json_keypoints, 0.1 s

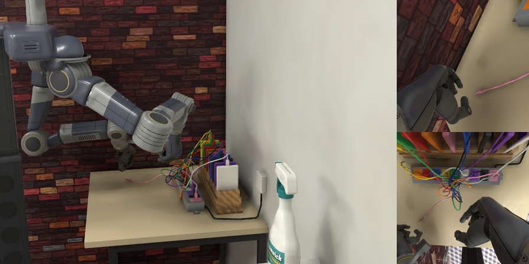R 401 -58 171, -47 72 -51, 38 -36 -85, 10, tips 15 29 125, 15 64 125, 6 43 74, -10 40 66, -21 39 60. L 346 186 46, -16 16 -97, -67 -74 -1, 10, tips 17 -29 106, 18 -65 108, 6 -43 74, -10 -40 66, -22 -39 60. Base. Camera -204 -1754 739, 40 88 -26, 91 -41 -1
{"right": {"points": [458.1, -144.1, 232.8, 395.7, -52.9, 183.8, 407.0, -63.5, 158.6], "thumb": [15.0, 29.0, 124.6], "index": [15.3, 64.1, 125.5], "middle": [6.3, 43.2, 74.5], "ring": [-9.7, 40.2, 66.2], "little": [-21.3, 39.3, 59.6]}, "left": {"points": [365.2, 167.6, 162.6, 335.4, 175.3, 45.7, 355.8, 197.6, 45.8], "thumb": [17.4, -29.2, 106.3], "index": [17.7, -65.4, 107.7], "middle": [6.4, -43.4, 74.1], "ring": [-9.9, -40.2, 66.0], "little": [-21.7, -38.6, 59.7]}, "base": [0.0, 0.0, 0.000]}

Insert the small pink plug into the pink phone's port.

{"right": {"points": [457.8, -143.7, 233.1, 395.7, -52.5, 183.6, 406.7, -63.3, 158.7], "thumb": [14.6, 29.2, 124.9], "index": [14.6, 63.9, 125.7], "middle": [6.2, 43.2, 74.6], "ring": [-9.6, 40.6, 65.5], "little": [-21.5, 39.4, 59.1]}, "left": {"points": [359.4, 164.4, 148.7, 332.6, 183.3, 32.3, 353.7, 204.6, 34.8], "thumb": [17.4, -28.9, 106.7], "index": [17.8, -64.6, 107.4], "middle": [6.3, -43.3, 73.5], "ring": [-9.9, -40.4, 65.9], "little": [-21.4, -38.7, 59.6]}, "base": [0.0, -0.1, 0.000]}
